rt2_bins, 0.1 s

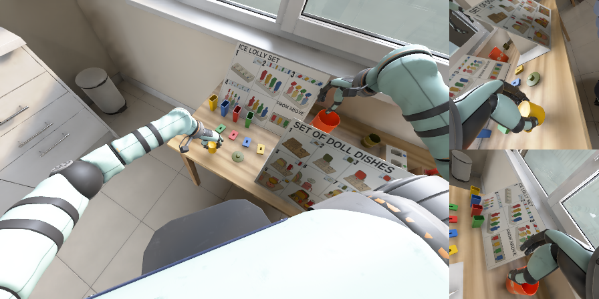R 353 -464 266, -6 6 -100, 97 -24 -8, 41, tips 13 12 104, 18 66 105, 3 67 105. L 429 -103 57, 1 0 -100, 15 99 0, 29, tips 13 -19 104, 18 -59 105, 3 -60 105. Base. Camera 115 -26 650, 43 -18 -89, -33 -94 4

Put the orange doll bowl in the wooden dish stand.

0 139 143 121 136 135 119 124 128 128 128 128 128 128 128 128 128 132 141 132 128 128 141 210 128 128 128 128 128 128 128 128 128 128 128 128
